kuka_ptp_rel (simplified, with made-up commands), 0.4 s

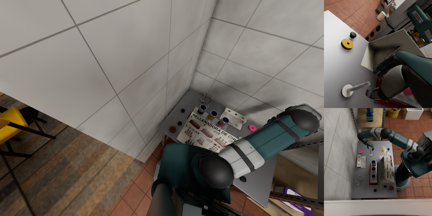R joints 50 69 58 90 170, 392 -404 171, 7 8 -99, -75 67 0, 40, tips 15 20 125, 24 74 126, 6 75 126. Torso joints 755. Base. Camera 5 189 931, 49 12 -86, 24 -97 0

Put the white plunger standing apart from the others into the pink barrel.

PTP_REL {A1 0.00, A2 0.07, A3 -0.10, A4 0.03, A5 0.00}
GRIP(34.5)
SET_thumb({thumb_x 0.0, thumb_y 1.2, thumb_z -0.2})
SET_index({index_x -0.1, index_y -0.8, index_z -1.0})
SET_middle({middle_x 0.0, middle_y -3.1, middle_z -1.0})
